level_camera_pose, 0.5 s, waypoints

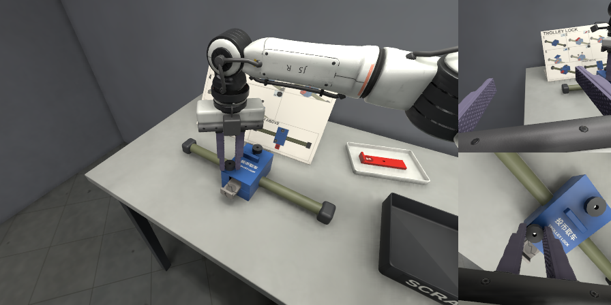R 2 368 355, 0 100 0, 100 0 9, 26. L -430 195 253, 54 7 84, 84 -3 -54, 128. Base. Camera 1252, 0 68 73, 100 0 0
R500592339500600500600500509026 L392549313554507584584497446128 B500500500

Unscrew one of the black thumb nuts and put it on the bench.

R500592339500600500537500593022
